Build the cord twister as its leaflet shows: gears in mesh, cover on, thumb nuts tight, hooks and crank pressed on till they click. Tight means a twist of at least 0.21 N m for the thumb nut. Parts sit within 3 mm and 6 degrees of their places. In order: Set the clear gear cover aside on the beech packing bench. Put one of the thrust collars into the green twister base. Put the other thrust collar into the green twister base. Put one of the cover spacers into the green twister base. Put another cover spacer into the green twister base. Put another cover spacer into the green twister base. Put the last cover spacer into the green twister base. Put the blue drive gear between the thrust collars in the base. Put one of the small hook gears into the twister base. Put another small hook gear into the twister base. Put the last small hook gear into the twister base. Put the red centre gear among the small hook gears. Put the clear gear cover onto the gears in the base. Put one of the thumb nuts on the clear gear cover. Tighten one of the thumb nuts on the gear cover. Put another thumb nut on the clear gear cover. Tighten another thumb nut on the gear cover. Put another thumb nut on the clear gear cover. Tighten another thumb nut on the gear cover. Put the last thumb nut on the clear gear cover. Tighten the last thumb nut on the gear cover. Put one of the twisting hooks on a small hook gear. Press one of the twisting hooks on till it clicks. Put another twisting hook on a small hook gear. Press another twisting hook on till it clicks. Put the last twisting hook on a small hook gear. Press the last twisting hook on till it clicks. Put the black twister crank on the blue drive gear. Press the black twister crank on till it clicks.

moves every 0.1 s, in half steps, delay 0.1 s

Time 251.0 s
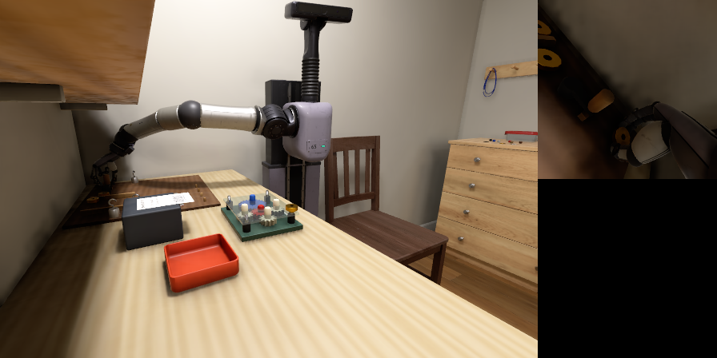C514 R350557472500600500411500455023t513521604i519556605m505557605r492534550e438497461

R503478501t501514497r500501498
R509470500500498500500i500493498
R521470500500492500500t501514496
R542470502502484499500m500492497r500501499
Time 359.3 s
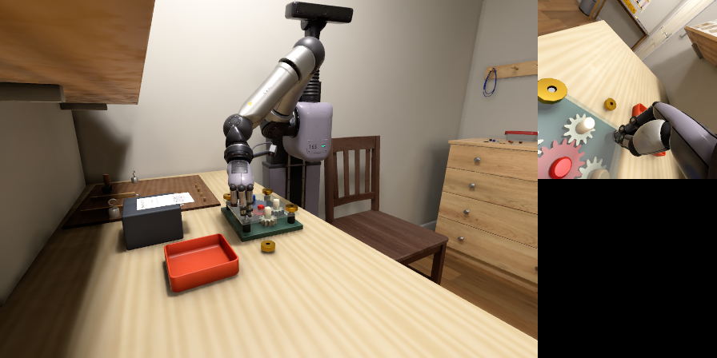C514 R488549378500600500506500400000t513536603i519536604m505534601r492535548e527458436

hold
Rr500501499
hold
hold
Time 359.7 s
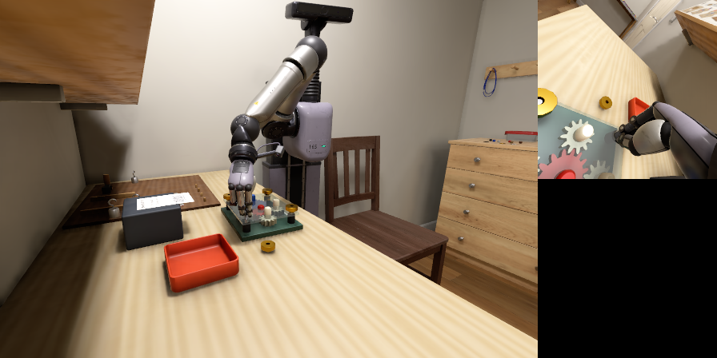C514 R488549379500600500495500400000t513536603i519537604m505534602r492536547e529457438

Rt503521490i497492496m500497498r500500501
Rt501505497i501505501m501510502r500499504
Rt500486501i503521503m501524504r500499506
Rt500479501i501524501m501526504r500500506
Rt500480502i500520501r500499505
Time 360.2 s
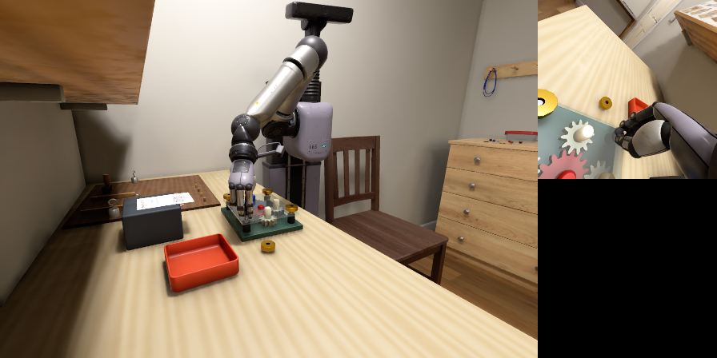C514 R488549378500600500495500400003t513531604i521548606m505544602r492535551e529457439

Ri499511499m501514501
Ri499504499m500505500
Rt500499500i500501500
hold
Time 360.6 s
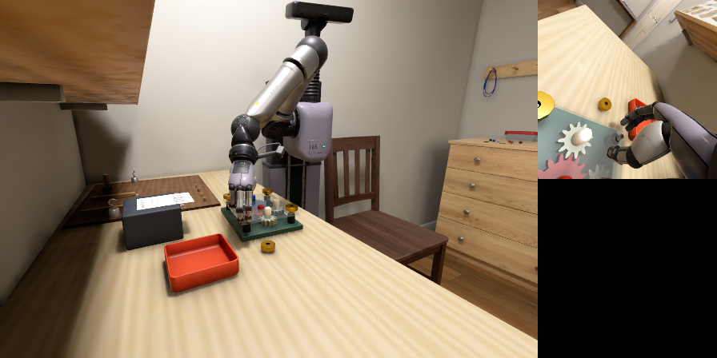C514 R488549378500600500495500400035t513515605i520563605m505564605r492534555e529457438

hold
R501498502500478500500
R501498502500440500500
R500498500500406500500
R500500500500384500500
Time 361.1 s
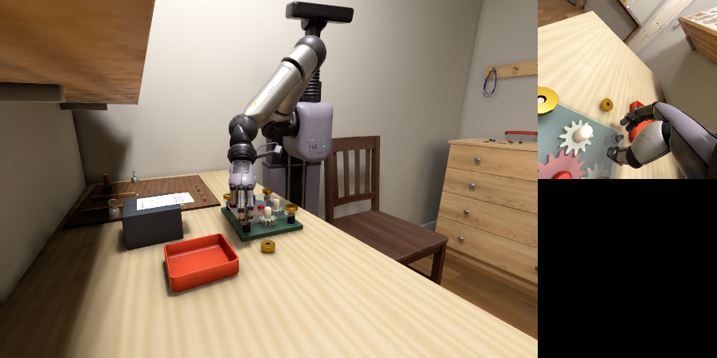C514 R489549378500600500506500400035t513516605i520563606m505563605r492534555e527457437

R501500502500376500500
R499498503500374500500
R500496491500396500500t500501500i500498500m500498501
R497494470500434500500
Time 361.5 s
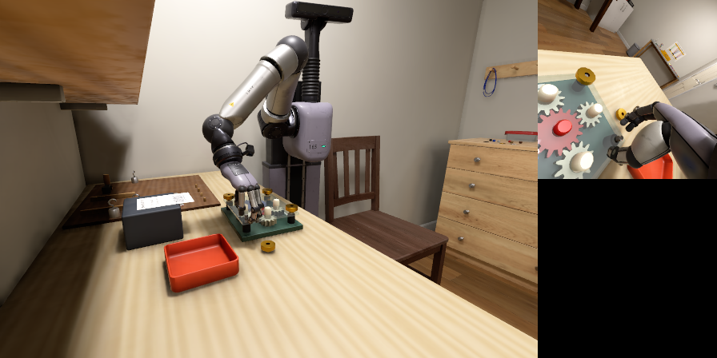C514 R489549377500600500567500426035t513516605i520563606m505563605r492534555e514459431

R512494480t500501500i500499500m500499500
R538494520
R535496556
R502496567500500500500
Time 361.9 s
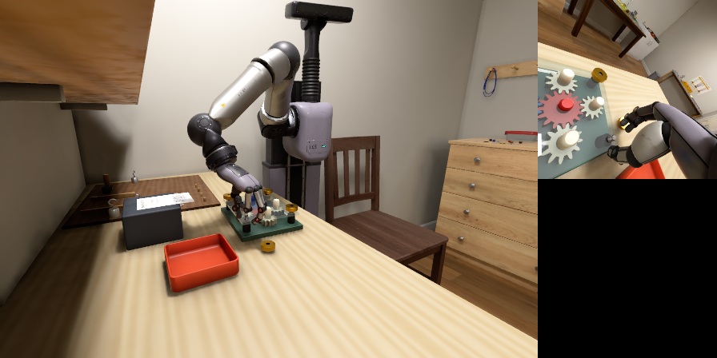C514 R490549375500600500586500448032t513517605i520561606m505562605r492534555e511462428

R463498532
R436500478
R452500442
R495500437
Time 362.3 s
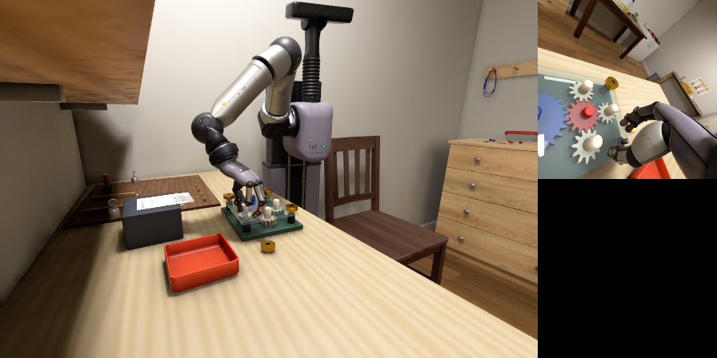C514 R487548381500600499586500449032t513517605i520561606m505562605r492534555e509460430

R539498472
R566496525
R551496561
R507496567
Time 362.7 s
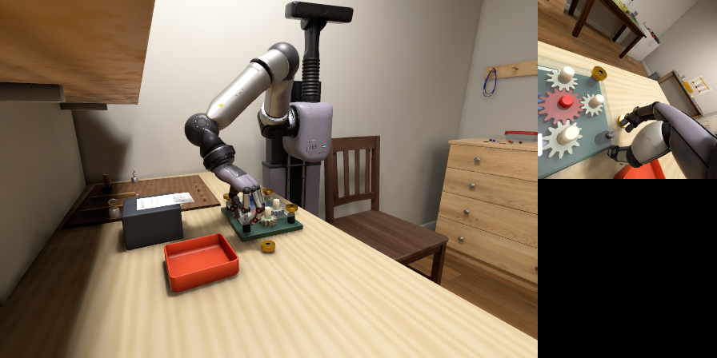C514 R489549375500600500586500449032t513517605i520561606m505562605r492534555e510463428

R463498532
R436500478
R451500456
R495502473
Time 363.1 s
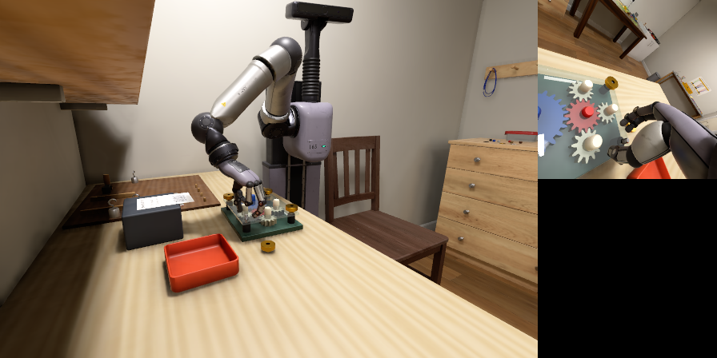C514 R487548381500600499586500448032t513517605i520561606m505562605r492534555e510461429

R526500497
R532500508
R519500506
hold
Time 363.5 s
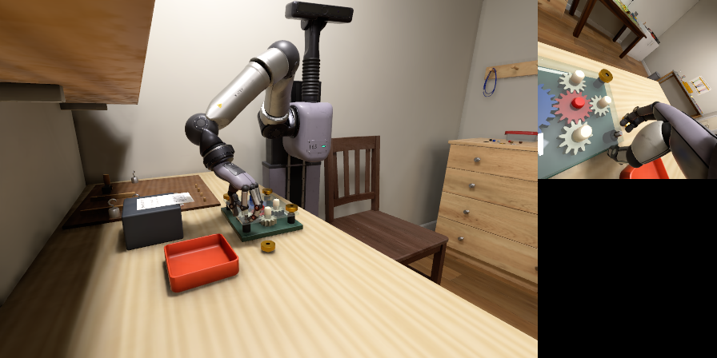C514 R488549378500600500586500448033t513517605i520562606m505562605r492534555e510462428

hold
hold
hold
R498498501t500504499i500497499m500498499
R498496501t500512498i499494499m500495499r500500498
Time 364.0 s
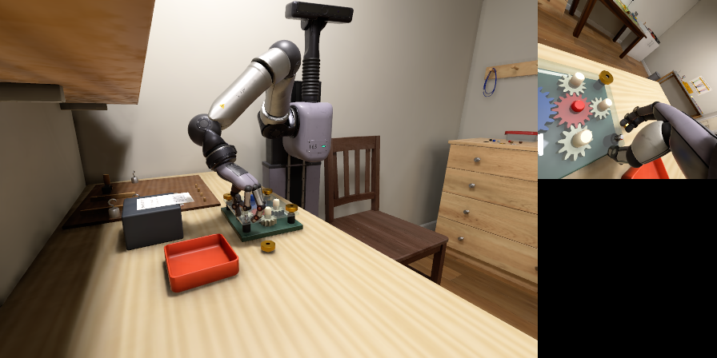C514 R488549378500600500586500448033t513517605i520562606m505562605r492534555e510462428

Rt500505500i500495500m500496500r500500501
Rt500502501i500496501m500496501r500500501
R501498502t500501501i500496501m500496501
Rt500503500i500495500m500495500
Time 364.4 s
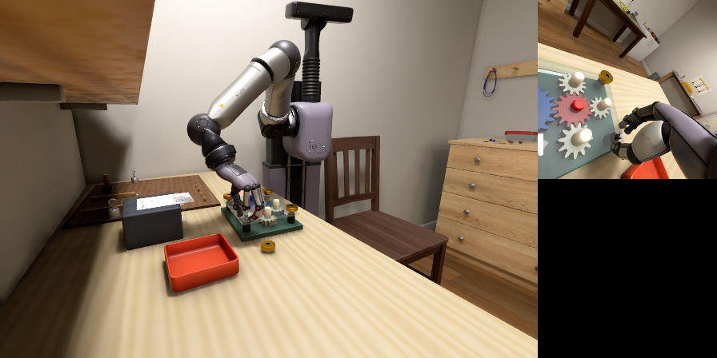C514 R488549378500600500586500448021t513523604i520556605m505557605r492534555e510462428

Rt500505500i500493500m500495500
Rt500505500i500493500m500495500
Rt500505500i500493500m500495500
Rt500505500i500493499m500495500
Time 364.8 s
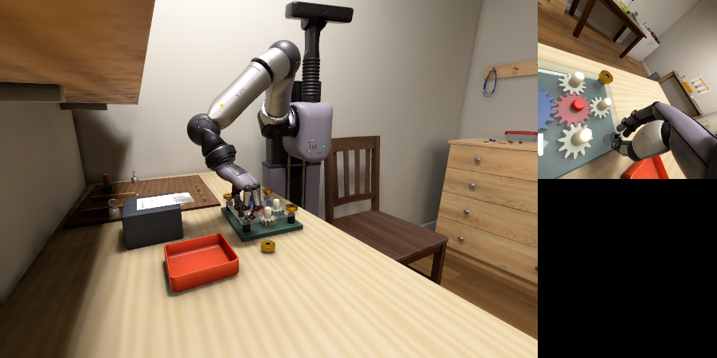C514 R488549378500600500586500448010t513528605i520549606m505551605r492534556e510462428

Rt500505500m500495500
R501498502500506500500i500498500m500495500
R500498500500530500500t500503499i499498499m500498499e506486511
R500498500500558500500t501513495i498493497m500495497r500500498
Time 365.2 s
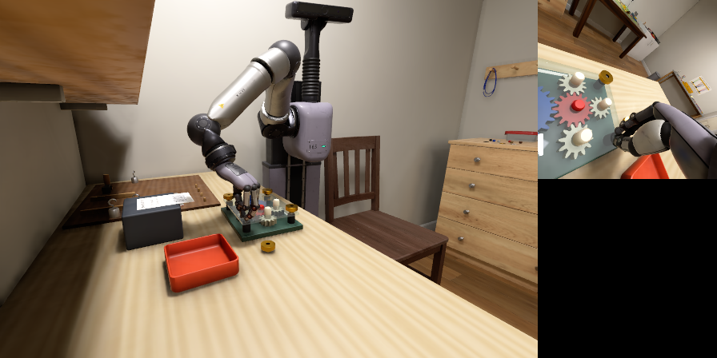C514 R488549378500600500585500448001t513531605i521544606m505545606r492534556e510462428

R501498502500580500500t502521491i497489495m500492495
R501498502500590500500t502521490r500500497
R502496499500594500500t503522489i496490495m499494496
R505496497498596501500t503522488i497493496m499495497r500500498
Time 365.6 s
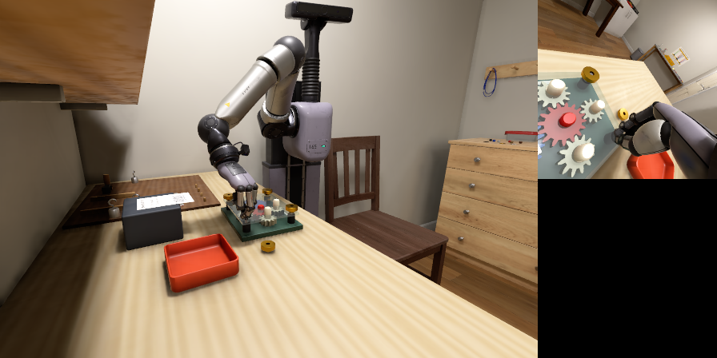C514 R487549378500600500560500420000t513536604i519538603m505540602r492534553e515459432

R504496495498596501500t504523488i498493496m499495497r500500498
R502496492498592501500i498491496m500495497r500500498
R500498491498566501500r500500498
R500498491498538501500r500500498
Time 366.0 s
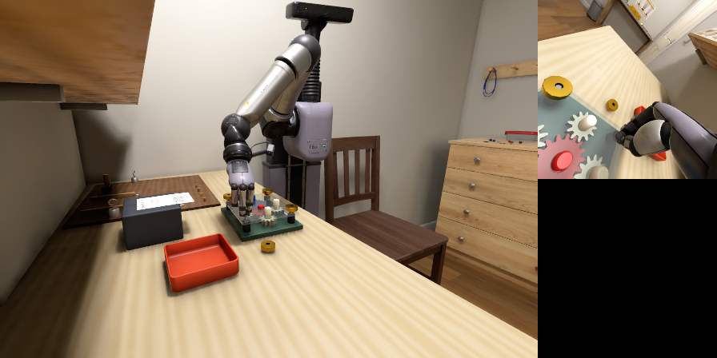C514 R488549379500600500511500401000t510537603i517536602m504539602r492534551e525457437

Rt505523488m500494497r500500498
Rr500501498
hold
Rt504524488m498494497
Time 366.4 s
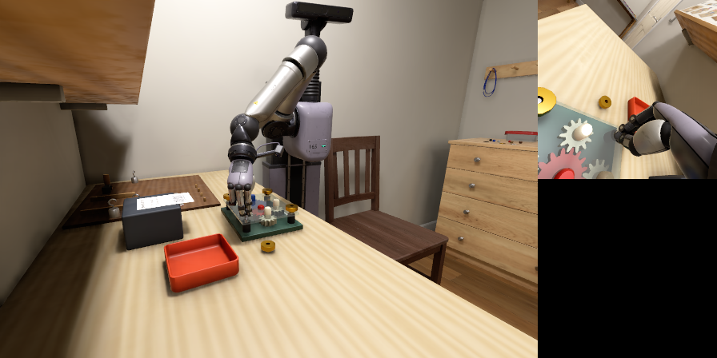C514 R488549379500600500495500400000t512537603i519536603m506539602r492534548e529457438

Rt503520490i498496498m499496498
Rt501504497i500506501m499506501r500499503
Rt500485501i501521503m500518503r500499505
Rt501479502i502524503m501521503
Ri502523503m501520504r500500505
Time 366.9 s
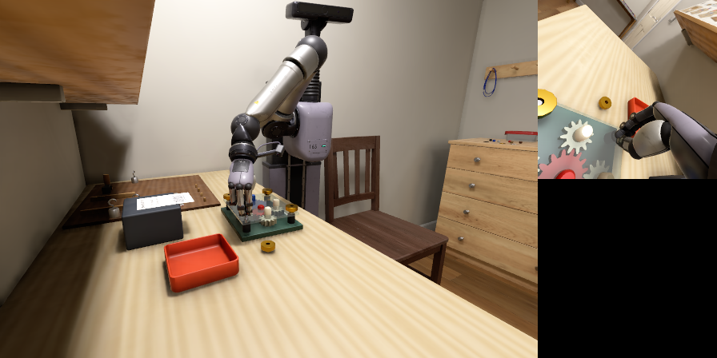C514 R488548379500600500495500400000t511531603i519539602m505545601r492534551e529457438

Ri502525502m500516502
Rt500496500i499509500m499506501
Ri499503500
Rm500499500
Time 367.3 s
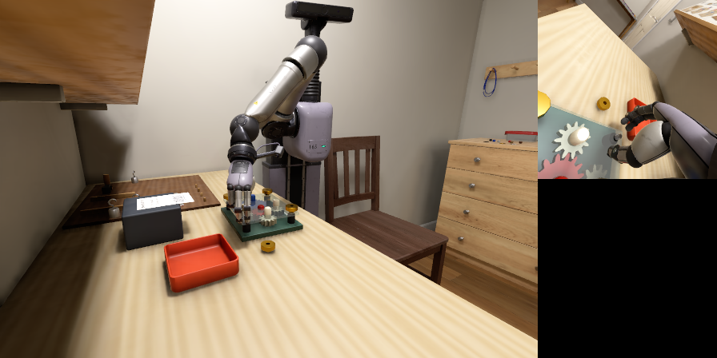C514 R488549377500600500495500400036t513516605i520565605m505564606r492534555e529457438

Ri500498500
R501498502500478500500
R503498501500440500500
R501498502500404500500
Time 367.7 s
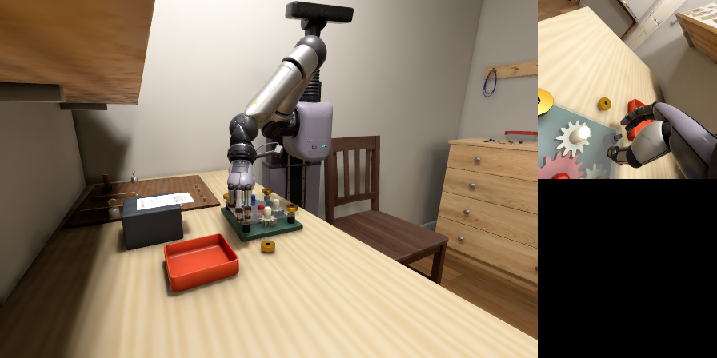C514 R488549377499600500501500400035t513516605i520563605m506563605r492534555e528457438

R500500500500384500500
R499500503502376499500
R499498503502374499500
R500496491500396500500t500504499i500499500m500498499
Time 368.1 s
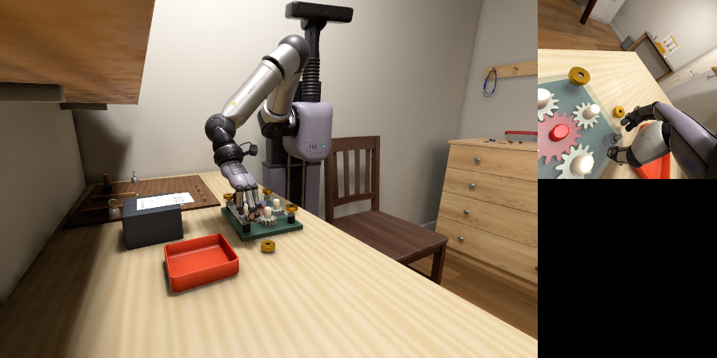C514 R488549377499600500561500420035t513516605i520563605m506563605r492534555e517458433

R500494470499434498500t500510498i500496500m500495499r500500499
R514494479t500504500i500499500m500498500r499500500
R538496520t500497500m500500501
R535496556t500495501r500500501
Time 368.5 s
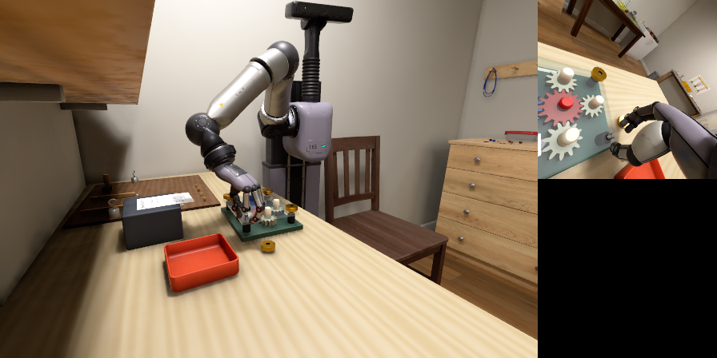C514 R489548374500600500586500448026t513522604i520561605m506560605r491534555e509463428

R501496565m500501500
R463496532
R436498478
R451500443
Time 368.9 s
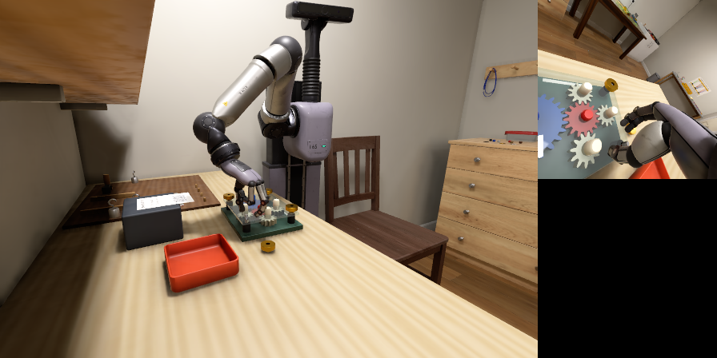C514 R488548382500600499586499449032t513517605i520562605m506561605r492534556e511459431

R495500437
R539498472
R566498525
R551496561
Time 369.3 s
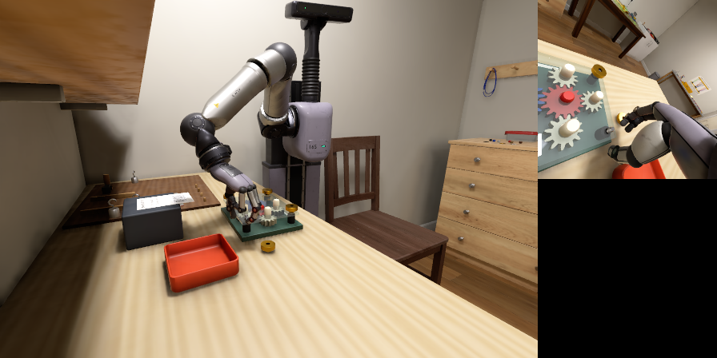C514 R488548374500600500586500449032t513517605i520562605m506562605r492534556e508464427

R507498567
R464498533
R436500478
R451500456
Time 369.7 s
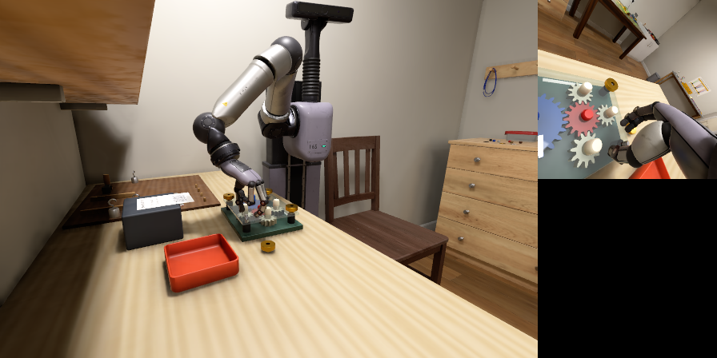C514 R488548382500600499586499448032t513517605i520562605m506562605r492534556e511459430

R495500473
R526500497
R532500508
hold
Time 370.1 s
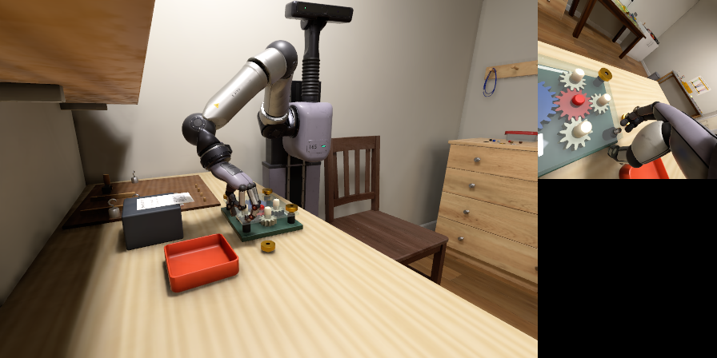C514 R487548377500600500586500448032t513517605i520562605m506562605r492534556e508462428

hold
hold
hold
hold
Rt500504500i500499500m500499500
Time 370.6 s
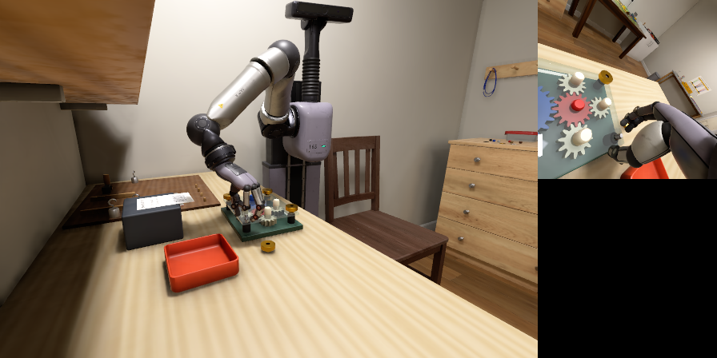C514 R488549378500600500586500448032t513517605i520562605m506562605r492534556e510462428

Rt501513497i499495499m500494498r500500498
R501500502t500506500i500496500m500495500r500500499
Rt500503500i500496500m500496500
Rt499500501i501497501m500497501r500500501
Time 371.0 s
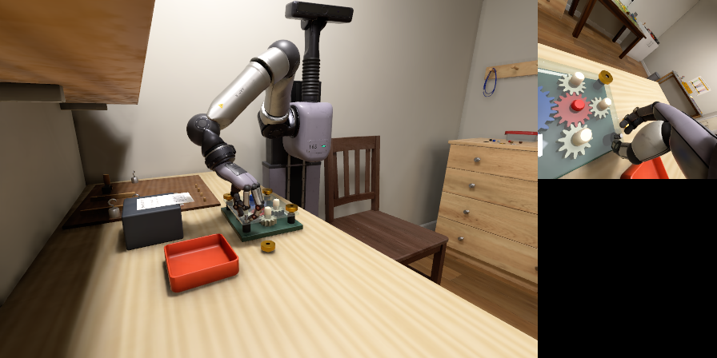C514 R488549378500600500586499448020t513525604i520558605m506557605r492534555e510462428

Rt500502500i500496500m500496500
Rt500503500i500495500m500496500
Rt500504500i500495500m500495500
Ri500495500m500496500
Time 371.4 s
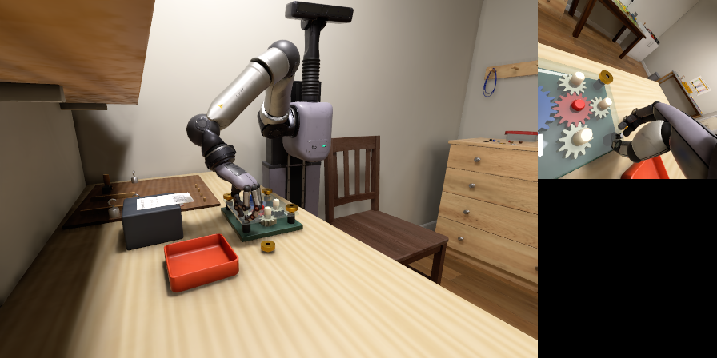C514 R488549378500600500586499448013t513527604i520553605m506552605r492534556e509462428

Rt500503500i500495500m500495500
Rt500504500i500495500m500495500
Ri500495500m500495500
Rt500504500i500494500m500495500
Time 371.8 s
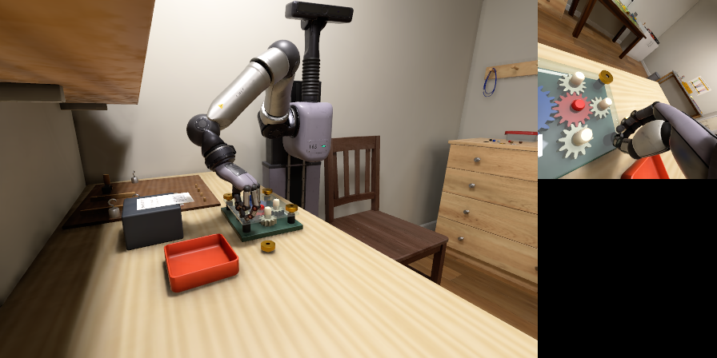C514 R488549378500600500586499448003t513531604i520547606m506546605r492534556e509462428

Rt500505499i499497499m499498499
Rt501514494i498494496m499494496r500500498
Rt502522490i497491495m499491494
R503498501500516500500t502518492i498493496m500493496r500500497
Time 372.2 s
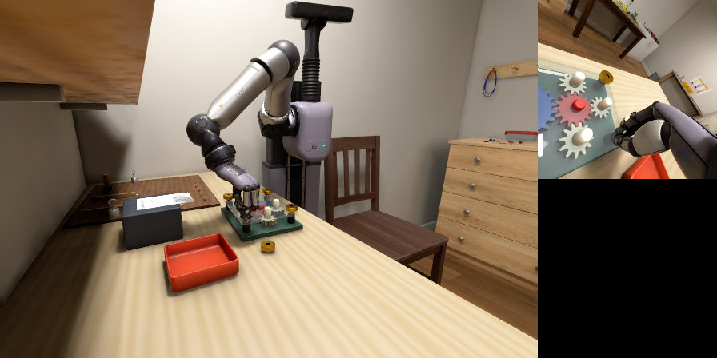C514 R488549378500600500586500448000t513533604i520544605m505543604r492534555e509462428

R504496498500544500500t502518491i498491496m500495497
R504496500500572500500t503520489i498490495m499496497r500500498
R504496500500588500500t503523488i497489495m499495497r500500498
R504496498500594500500r500500498
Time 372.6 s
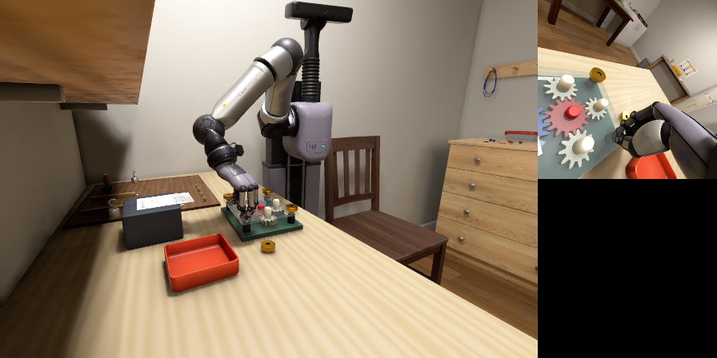C514 R487549378500600500570500429000t513536603i520542604m504538601r492534552e512460430

R504496495498596501500i498493497m500496498r500500498e559480534
R502496492498596501500r500500498
R502496492498596501500i499494497r500501498
R500496491498580501500r500501498
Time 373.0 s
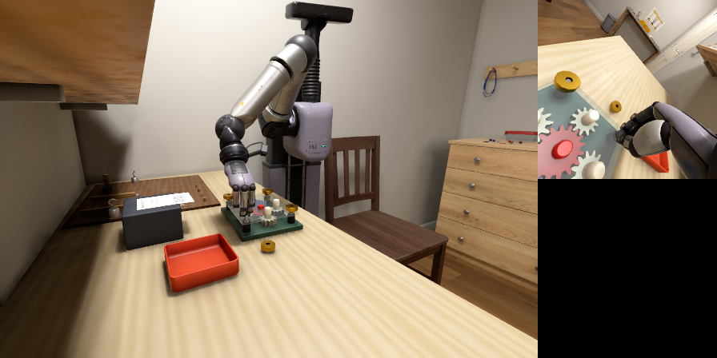C514 R488549379500600500524500403000t511537602i517537602m503537601r492534549e521457435

R498496492498552501500
Rr500501499
hold
Rr500501499
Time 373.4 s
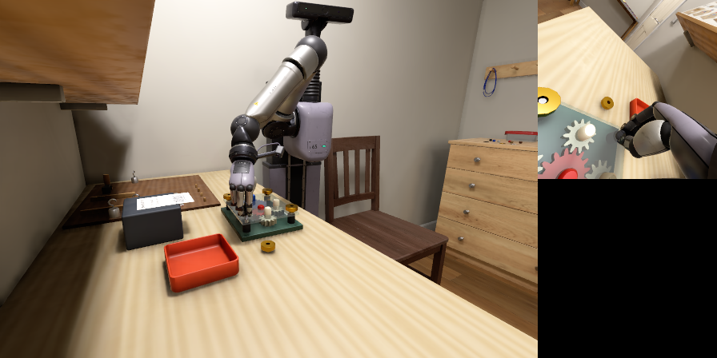C514 R488549379500600500496500400000t510537602i517537602m503538601r492536547e529457438

hold
Rm501496498
Rt504511494i501501500m501502500r500499502
Rt503493500i503516503m501513503r500499504
Rt502480503i503524504m500521504r500498507
Rt502479503i503523504m500519504r500498507
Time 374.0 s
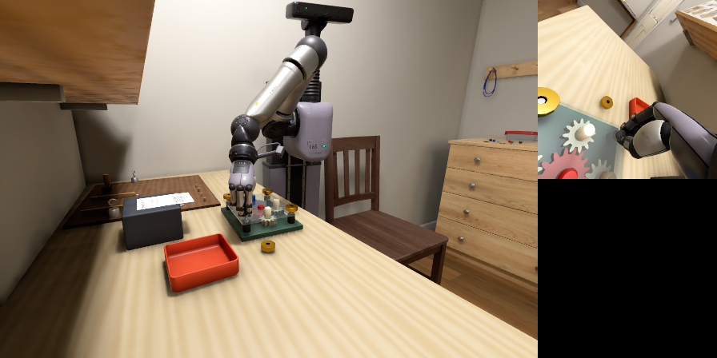C514 R488549379500600500495500400000t511536602i518538601m504541601r492535549e529457438

R498498492500502500500i503526505m501518502r500499504
Ri501517501m502508500r500500502
Ri500505500m501503500
R502496504i499500500
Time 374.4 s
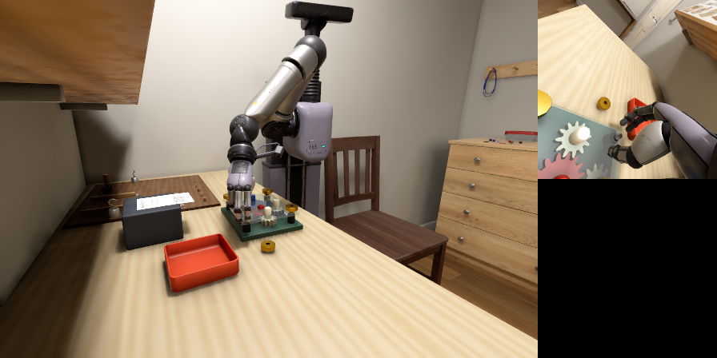C514 R488549377500600500495500400035t513516605i521564605m505564605r492534555e528457438

Ri499498500
R501498502500492500500
R501498502500454500500
R503498501500412500500
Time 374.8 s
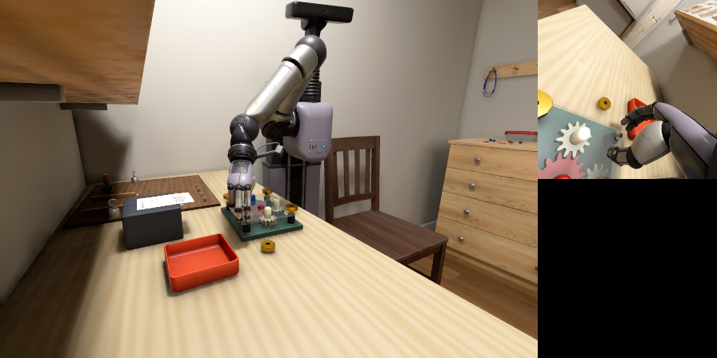C514 R488549378500600500496500400036t513515605i520564605m505563605r492534555e528457438

R500500500500380500500
R498500501500372500500
R497500504500404500500
hold
